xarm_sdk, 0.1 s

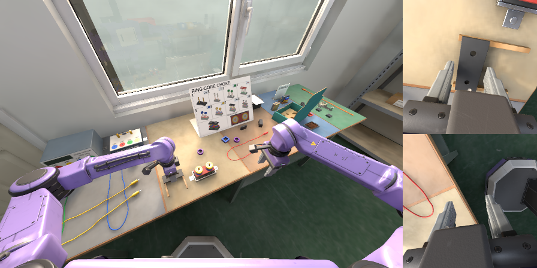R 413 -268 884, 0 0 -100, -98 -18 0, 51. L 431 143 782, 0 0 -100, -91 -41 0, 51. Base. Head 0 47. Camera 130 0 1394, 68 0 -73, 0 -100 0
right.set_servo_cartesian([413.4, -268.2, 883.5, -179.8, -0.3, -79.4])
right.set_gripper_position(459)
left.set_servo_cartesian([430.7, 143.4, 782.0, -179.9, 0.0, -65.8])
left.set_gripper_position(457)
base.move(0.0, 0.0, 0.0)
head.move(0.0, 47.0)

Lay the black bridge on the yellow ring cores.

right.set_servo_cartesian([413.3, -268.2, 883.6, -179.8, -0.3, -79.4])
left.set_servo_cartesian([429.6, 143.0, 771.3, -179.8, -0.1, -65.8])
head.move(0.2, 47.0)
